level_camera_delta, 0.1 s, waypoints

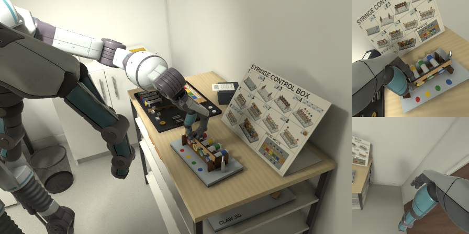R -145 195 241, 0 100 0, 99 0 -14, 119, tips 21 -14 152, 30 130 154, 6 130 155. L 27 638 843, -16 98 -9, -87 -18 -46, 2, tips 21 -45 153, 34 -67 154, 9 -67 154. Base. Camera 729, -4 54 84, 100 7 0

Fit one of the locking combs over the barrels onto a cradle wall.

R500500500500500500500 L496504498514500477498t500492498i499505498m499504498 B500500500
